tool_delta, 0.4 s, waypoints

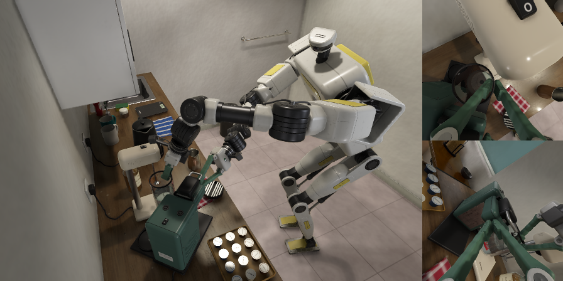R -59 726 680, -59 18 -79, -37 -92 7, 0. L -188 708 709, -38 92 10, 27 1 96, 2. Camera 916, -1 61 79, 100 2 0

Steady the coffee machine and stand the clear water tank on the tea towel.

R500500500500500500501 L474613502520499453498
